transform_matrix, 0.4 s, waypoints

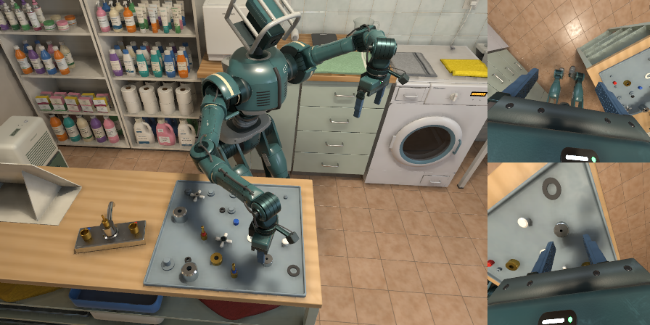R 568 -464 957, -1 0 -100, 49 -87 -1, 54. L 494 86 1192, 0 0 -100, 0 -100 0, 110. Base. Camera 967 -864 1837, -57 47 -68, 65 76 -2
right matrix: 0.869 0.494 -0.007 0.568 0.494 -0.869 0.004 -0.464 -0.005 -0.007 -1.000 0.957; gripper: 0.054
left matrix: 1.000 0.000 0.001 0.494 0.000 -1.000 0.001 0.086 0.001 -0.001 -1.000 1.192; gripper: 0.110
base: 0.000 0.000 0.000

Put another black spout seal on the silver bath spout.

right matrix: 0.869 0.494 -0.008 0.568 0.494 -0.869 0.003 -0.464 -0.005 -0.007 -1.000 0.957
left matrix: 1.000 0.000 0.000 0.494 0.000 -1.000 0.000 0.086 0.000 0.000 -1.000 1.191
base: 0.052 0.055 0.008
